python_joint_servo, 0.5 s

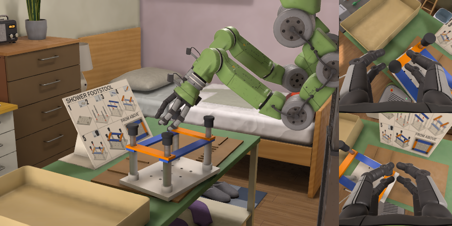R joints -22 -48 79 96 137 107 -111, 479 -77 305, 62 9 -78, 11 -99 -3, 3, tips 18 -10 147, 18 10 146, -18 10 147, -18 -10 146. L joints -5 -47 68 104 15 -108 151, 466 246 272, 57 29 -77, 45 -89 0, 46, tips 18 31 146, 18 -31 146, -18 -31 146, -18 31 147. Torso joints 818. Base. Camera 74 1671 741, 24 -93 -29, -97 -26 1
right.servo_j([-0.383, -0.832, 1.376, 1.673, 2.396, 1.875, -1.934])
right.gripper.move(0.003)
right.move_thumb(0.018, -0.010, 0.147)
right.move_index(0.018, 0.010, 0.146)
right.move_middle(-0.018, 0.010, 0.147)
right.move_ring(-0.018, -0.010, 0.146)
left.servo_j([-0.095, -0.827, 1.179, 1.811, 0.255, -1.881, 2.630])
left.gripper.move(0.046)
left.move_thumb(0.018, 0.031, 0.146)
left.move_index(0.018, -0.031, 0.146)
left.move_middle(-0.018, -0.031, 0.146)
left.move_ring(-0.018, 0.031, 0.147)
torso.move(0.818)
base.move(0.000, 0.000, 0.000)

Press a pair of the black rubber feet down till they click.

right.servo_j([-0.769, -0.940, 1.260, 1.848, 2.222, 1.887, -1.736])
right.gripper.move(0.004)
right.move_middle(-0.018, 0.011, 0.147)
right.move_ring(-0.018, -0.009, 0.147)
left.servo_j([-0.094, -0.846, 1.224, 1.785, 0.261, -1.891, 2.632])
left.move_middle(-0.018, -0.030, 0.147)
torso.move(0.815)
